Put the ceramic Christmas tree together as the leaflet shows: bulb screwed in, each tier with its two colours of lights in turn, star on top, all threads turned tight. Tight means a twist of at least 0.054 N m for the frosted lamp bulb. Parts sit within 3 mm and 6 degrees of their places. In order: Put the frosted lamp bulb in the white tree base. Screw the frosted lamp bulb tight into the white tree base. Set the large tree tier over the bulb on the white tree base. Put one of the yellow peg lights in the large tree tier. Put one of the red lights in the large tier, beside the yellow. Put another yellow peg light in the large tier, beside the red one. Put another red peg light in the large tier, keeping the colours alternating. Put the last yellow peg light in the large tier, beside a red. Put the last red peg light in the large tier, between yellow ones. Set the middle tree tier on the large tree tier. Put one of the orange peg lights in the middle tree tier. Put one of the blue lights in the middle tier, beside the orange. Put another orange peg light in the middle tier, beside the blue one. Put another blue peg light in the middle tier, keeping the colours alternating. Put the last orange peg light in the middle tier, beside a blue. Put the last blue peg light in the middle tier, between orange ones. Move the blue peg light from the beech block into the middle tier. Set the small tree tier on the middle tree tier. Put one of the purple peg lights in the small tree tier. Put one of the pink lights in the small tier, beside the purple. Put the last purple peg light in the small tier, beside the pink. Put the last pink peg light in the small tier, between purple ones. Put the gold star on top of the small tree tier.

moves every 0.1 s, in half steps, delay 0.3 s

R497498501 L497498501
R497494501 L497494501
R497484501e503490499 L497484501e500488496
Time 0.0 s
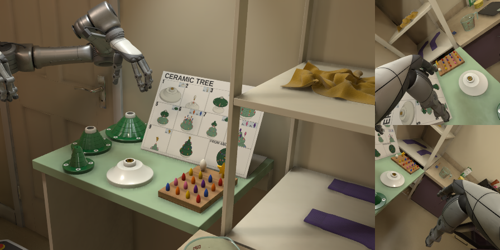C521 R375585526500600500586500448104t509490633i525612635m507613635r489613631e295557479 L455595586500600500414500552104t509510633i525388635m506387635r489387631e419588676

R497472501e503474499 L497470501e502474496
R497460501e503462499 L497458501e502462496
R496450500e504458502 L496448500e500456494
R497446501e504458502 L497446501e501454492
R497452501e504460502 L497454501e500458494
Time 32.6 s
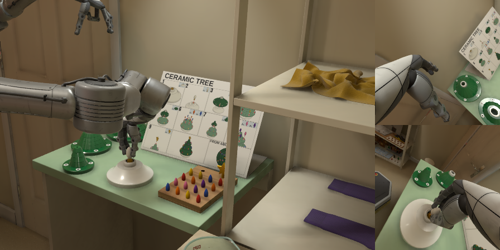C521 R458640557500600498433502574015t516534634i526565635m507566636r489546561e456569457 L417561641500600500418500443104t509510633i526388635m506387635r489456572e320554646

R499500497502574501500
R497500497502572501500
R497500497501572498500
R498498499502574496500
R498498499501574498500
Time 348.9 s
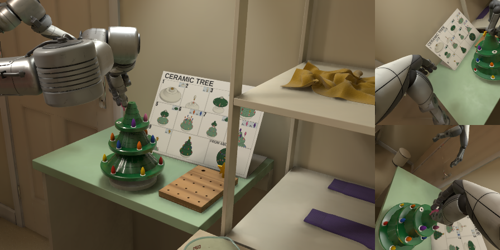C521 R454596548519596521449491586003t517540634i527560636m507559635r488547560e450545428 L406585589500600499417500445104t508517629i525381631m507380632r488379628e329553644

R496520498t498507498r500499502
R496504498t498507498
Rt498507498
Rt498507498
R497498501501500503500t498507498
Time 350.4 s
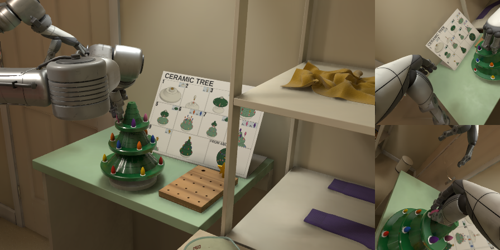C521 R451608551511597523447486584004t517540635i526560636m507559635r489546562e453553433 L406585589500600499417500445104t508517629i525381631m507380632r488379628e329553644

R498504499t498507498
Rt498507498
Rt498507498
Rt498507498
Rt498505499i499496499
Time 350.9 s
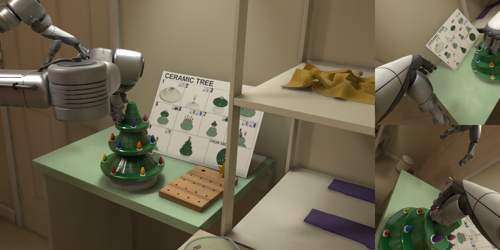C521 R451610551511597523447486584004t517540635i526560636m507559635r489546562e453554433 L406585589500600499417500445104t508517629i525381631m507380632r488379628e329553644

Rt499502500i500499500
Rt500499500i500501500m500501500
hold
Rm500502500
Rt500499500i500501500
Rt500497500i500503500m500504500
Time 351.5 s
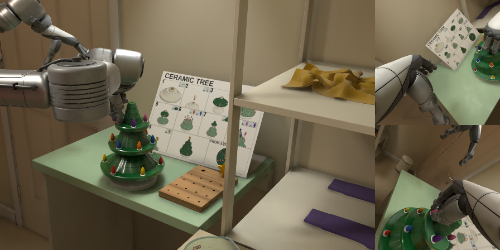C521 R451610551511597523447486584006t516539635i526561636m507560635r489546562e453554433 L406585589500600499417500445104t508517629i525381631m507380632r488379628e329553644

Rt499496500i499505500m500504500
Rt500498499m500503500r500499502
Ri500502499r500498505
R496494500i500500499r500499506
R496478500t500501500r500499506
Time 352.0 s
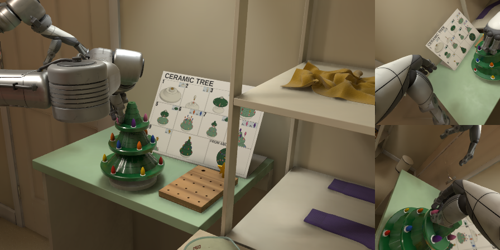C521 R451610551511597523447486584014t516535635i526565636m507564635r489546562e453554433 L406585589500600499417500445104t508517629i525381631m507380632r488379628e329553644

R498460499t500498500i500502500m500503500e500476506
R503442499t500497500i500503500m500504500
R511432500499502502500r500500501
R530440499498510504500
R552454499497520503500
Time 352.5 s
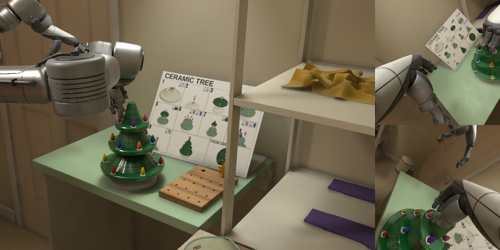C521 R451604551511597523447486584016t516535634i526567635m507566635r489544570e452551433 L406585589500600499417500445104t508517629i525381631m507380632r488379628e329553644

R573472501496528505500
R586488500495532507500
R592500501495534507500e504496521
R592506501496536505500
R590514502496536505500
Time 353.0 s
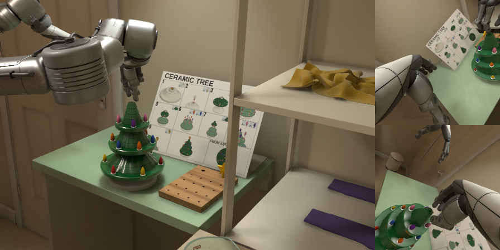C521 R465592551510598519462487592020t516533634i526569635m507569635r489544571e452546434 L406585589500600499417500445104t508517629i525381631m507380632r488379628e329553644

R588522501496536505500
R584532500496536505500
R580540500495536502500
R577548501495536502500
R575556500496534505500e506520543
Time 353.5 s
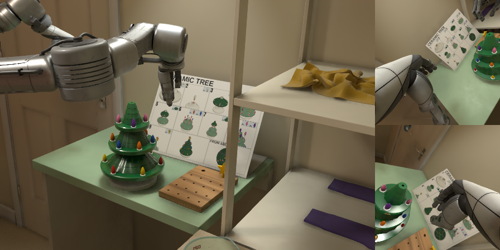C521 R491596551508599511495489599020t516533634i526569635m507569635r489544571e454547440 L406585589500600499417500445104t508517629i525381631m507380632r488379628e329553644

R573562501496534505500e509526553
R572562503497536503500
R571566501495536502500
R569568500494536504500
R560568501497534503500
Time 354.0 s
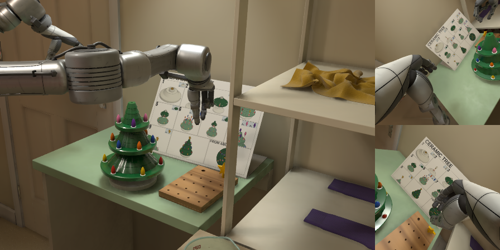C521 R513611551503600504528495596020t516533634i526569635m507569635r489544571e456552450 L406584589500600499417500445104t508517629i525381631m507380632r488379628e329552644

R549570501497532503500
R535570499496520500500
R520568499
R506556500
R498542499e493526527
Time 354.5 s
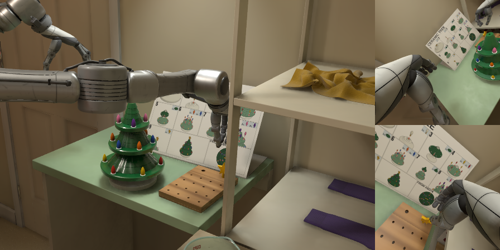C521 R530630551498600500556501583020t516533634i526569635m507569635r489544571e456563466 L406585589500600499417500445104t508517629i525381631m507380632r488379628e329552644

R496520498
R496504498
hold
hold
hold
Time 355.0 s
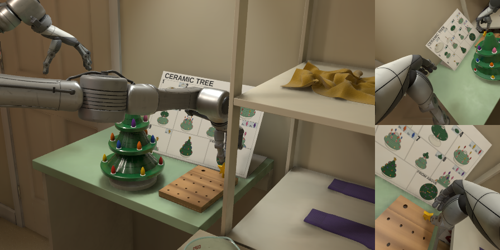C521 R532641551499600499557501582020t516533634i526569635m507569635r489544571e454570473 L406585589500600499417500445104t508517629i525381631m507380632r488379628e329552644

hold
R494496498
hold
hold
R494496498
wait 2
R494512498503504499500
R494528498503508497500
R495538496501506498500
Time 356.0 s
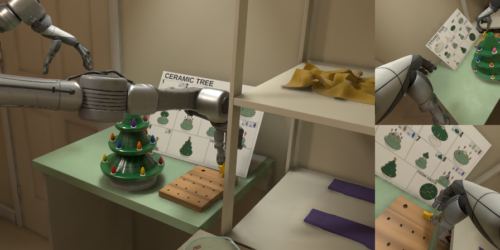C521 R532641551499600499557501582020t516533634i526569635m507569635r489544571e455570472 L406585589500600499417500445104t508517629i525381631m507380632r488379628e329552644

R494538498
R494522498
hold
hold
Rt500501500i500499500m500499500
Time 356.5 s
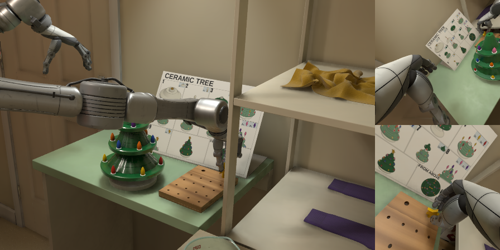C521 R532649551500600500560500580020t516533634i526569635m507569635r489544571e454575473 L406585589500600499417500445104t508517629i525381631m507380632r488379628e329552644

Rt501504500i500495500m500496500
Rm500496500
Rt501504500i500495500m500495500
Rt500503500i500495500m500495500
Rt500503500i500495500m500495500
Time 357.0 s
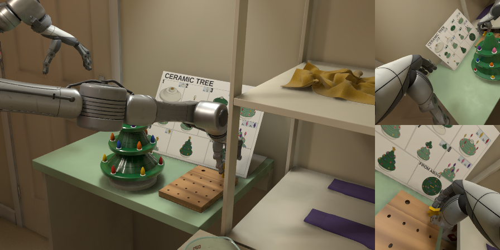C521 R532650550500600500560500580017t516534634i526567635m507568635r489544571e454575473 L406585589500600499417500445104t508517629i525381631m507380632r488379628e329552644

Rt500503500i500495500m500495500
Rt500499500i500494500m500495500
Rt500504499i499498499m500499499
Rt501512496i498496497m499497497r500500498
Rt502521492i498494496m499494496r500500497
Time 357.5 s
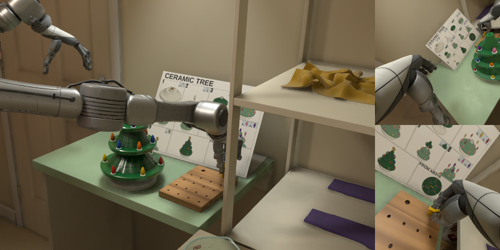C521 R532650551500600500560500580006t516538634i526560636m507560636r489544571e454575473 L406585589500600499417500445104t508517629i525381631m507380632r488379628e329552644

Rt502520492i498491496m499492496
Rt501517493r500500497
Rt501516494r500500497
Rt501516494r500500497
Rt501517494r500501497
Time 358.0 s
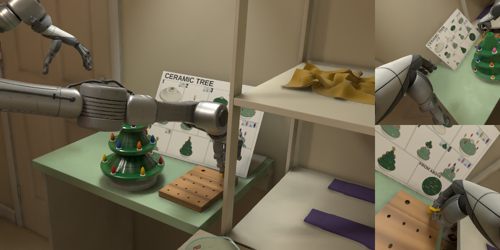C521 R532650551500600500560500580003t517541633i526560635m506560635r489544568e454575473 L406585589500600499417500445104t508517629i525381631m507380632r488379628e329552644

Rt501517494r500501497
Rt501517494r500501497
R494494500t501517494r500501497
R494490500t501517494i498490496
R496488498t501517494r500501499
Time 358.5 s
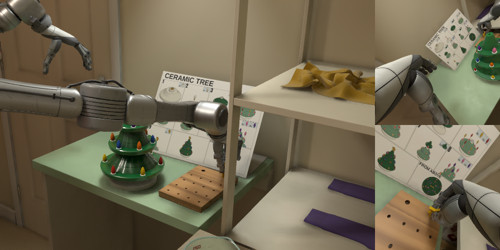C521 R532650551500600500560500580003t517540633i526559635m506559635r489545564e454575473 L406585589500600499417500445104t508517629i525381631m507380632r488379628e329552644

R496486498t500517494r500501499
R494484498t500517494
R494480498t500517494
R494476498t500517494
R494468498t500517493
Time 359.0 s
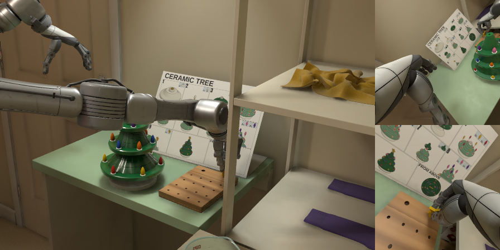C521 R532648551500600500560500580003t517540633i526559635m506559635r489546560e454574472 L406585589500600499417500445104t508517629i525381631m507380632r488379628e329552644

R483460500t500517493
R467452502t500517494e507464477
R446444500t500516494
R428436501t500516494
R420434500t500517494
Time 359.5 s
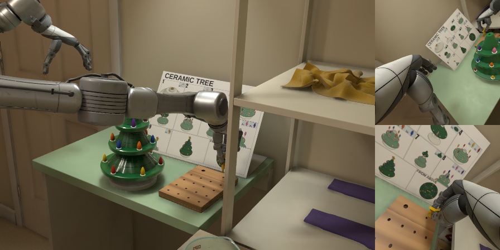C521 R531641551500600500560500580003t517540633i526559635m506559635r489546560e455570469 L406585589500600499417500445104t508517629i525381631m507380632r488379628e329552644

R419434502499498502500t500517494
R419436502t499517494
R421434505501498503500t499517494
R421436505t499517494e495460476
R419434504499498502500t499517494
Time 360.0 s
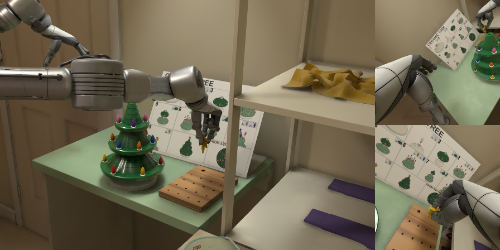C521 R513625551501600500560499580003t517540633i526559635m506559635r489546560e456557454 L406584589500600499417500445104t508517629i525381631m507380632r488379628e328553644

R421434503t499517494
R421434503499498502500t499517494
R421434505499496502500t499517493
R421436503t499517493
R421434505t499517494
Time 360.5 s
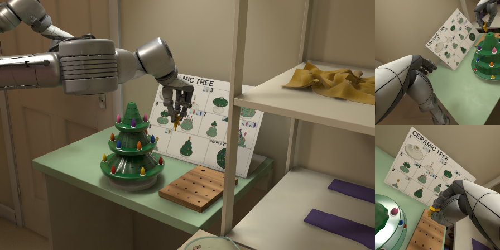C521 R492607552501600501559499581003t517540634i526559635m506559635r489546560e454546445 L406585589500600499417500445104t508517629i525381631m507380632r488379628e329552644

R421434505t499516494e491458505
R421438503499498502500t499516494
R428448503t498517494
R452480502t498516494
R478510502t498516494
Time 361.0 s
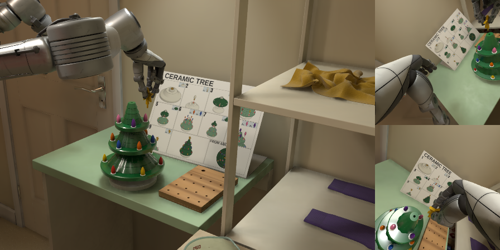C521 R471590553501600501558499581003t517540633i526559635m506559635r489546560e452536442 L406585589500600499417500445104t508517629i525381631m507380632r488379628e329552644

R494516500t498517494
R498506499499498502500t498517494
Rt498516494
Rt498517494
Rt498517494
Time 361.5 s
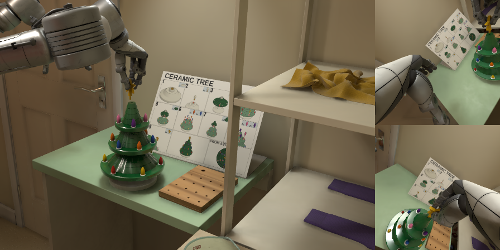C521 R461586554500600501557499582003t517540633i526559635m506559635r489546560e451533442 L406585589500600499417500445104t508517629i525381631m507380632r488379628e329553644

R501498498t498517494
R504500500t498517494
R503504499t498517494
R498506499t498517494
R496506498t497516494
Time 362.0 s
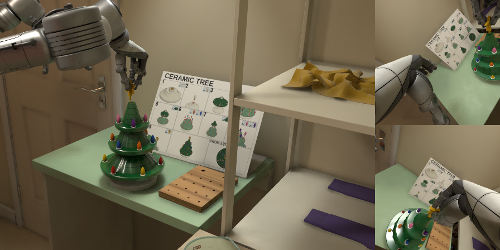C521 R461586554500600500557500582003t517540634i526559635m506559635r489546560e451533442 L405584589500600499417500445104t508517629i525381631m507380632r488379628e329552644

R496506498t497516494
R498506499t497517494m500493497
R498508499t497517494
R498508499t497517494
R496508498t497516493
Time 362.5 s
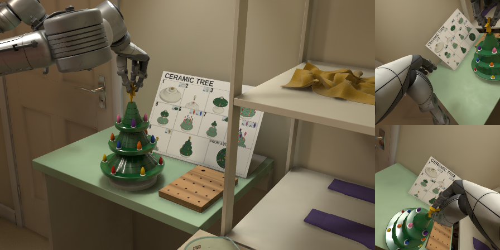C521 R461588554500600500557500582003t517540634i526559635m506559635r489546560e452534442 L406585589500600499417500445104t508517629i525381631m507380632r488379628e329552644

R496506498t497516493
R496506498t497516493
Rt497516494
Rt497516494
Rt497516494
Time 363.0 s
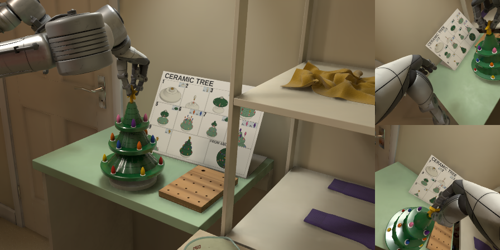C521 R461590554500600500557500582003t517540633i526559635m507559635r489546560e452536442 L406585589500600499417500445104t508517629i525381631m507380632r488379628e329552644

Rt497516494
Rt497516494
Rt497516494
R498498499t496516494
R500498500t496516494
Rt496516494
Rt496516494
Rt496516494
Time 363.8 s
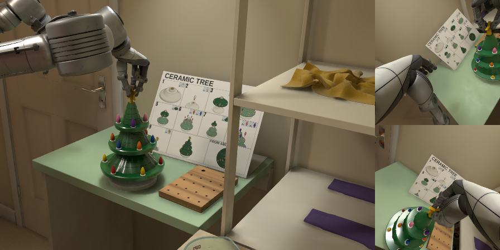C521 R461591554500600500557500582003t517540633i526559635m507559635r489546560e452536442 L406585589500600499417500445104t508517629i525381631m507380632r488379628e329552644

Rt496516494
Rt498508497i499495498m500496498
Rt500499500i500499500m500499500
Ri500501500m500501500
hold
Rt500500499i500502500m500502500
Rt500499500
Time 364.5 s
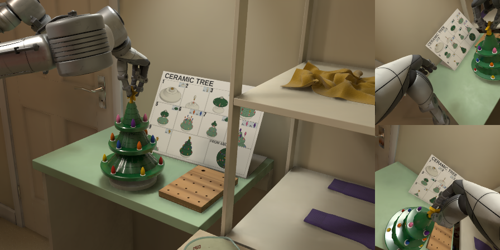C521 R462591554500600500557500582005t517538633i526559635m507560635r489546560e452536442 L406585589500600499417500445104t508517629i525381631m507380632r488379628e329552644

Rt499495500i500505500m500505500r500500501
Rt499491501i500510500m500510500r500498505
Rt498491501i500511500m500511500r501497507
Rr501497507
Rt500498500r500499506
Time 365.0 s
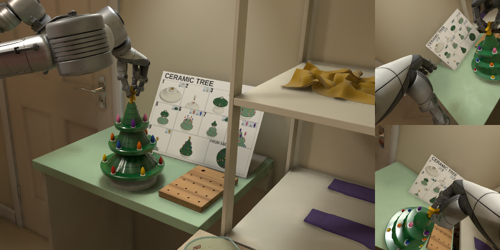C521 R462591554500600500557500582013t516535633i526564635m507564635r489546561e452536442 L406585589500600499417500445104t508517629i525381631m507380632r488379628e329552644

hold
R496490498
R496472498r500500501
R498456499
R498448499r500500501
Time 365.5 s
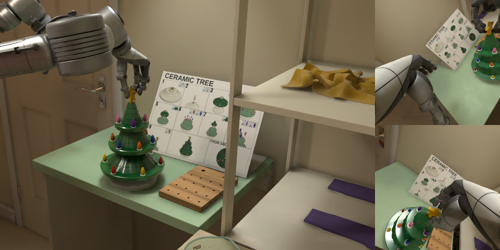C521 R462591554500600500557500582029t515528634i526573635m507574635r489543570e452536442 L406585589500600499417500445104t508517629i525381631m507380632r488379628e329552644

R499448487e490470492
R504450463
R511460435
R514476411
R518488402
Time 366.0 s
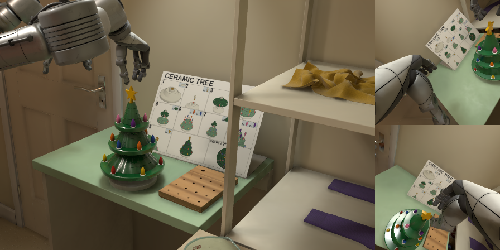C521 R462579552500600501557500582029t515528634i526573635m507574635r489543571e450530441 L406585589500600499417500445104t508517629i525381631m507380632r488379628e329552644

R518490402
R514492417
R508494443
R504496469
hold
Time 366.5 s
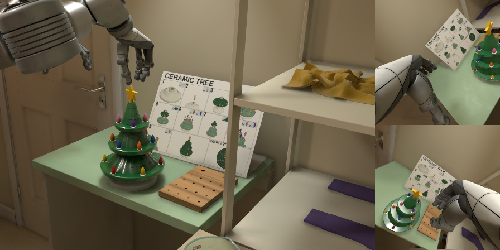C521 R467574528500600501557499582029t515528634i526573635m507574635r489543571e442528419 L406584589500600499417500445104t508517629i525381631m507380632r488379628e328552644

hold
hold
hold
R496498498
hold
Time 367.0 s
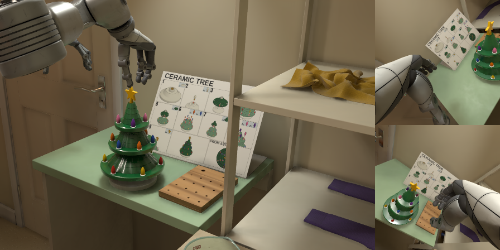C521 R468573522500600501557500582029t515528634i526573635m507574635r489543571e439528412 L406585589500600499417500445104t508517629i525381631m507380632r488379628e329553644

hold
hold
hold
hold
hold
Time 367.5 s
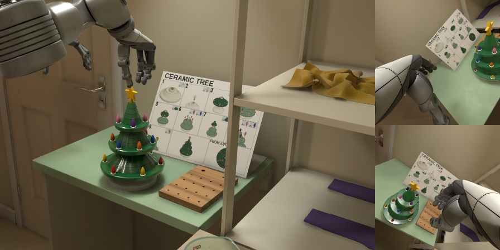C521 R468573522500600500557500582029t515528634i526573635m507574635r489543571e439528412 L406585589500600499417500445104t508517629i525381631m507380632r488379628e329552644

hold
hold
hold
hold
hold
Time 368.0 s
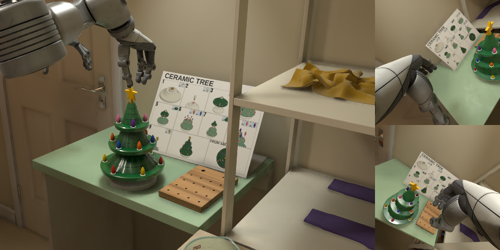C521 R468574522500600500557500582029t515528634i526573635m507574635r489543571e439528412 L406585589500600499417500445104t508517629i525381631m507380632r488379628e329552644

done
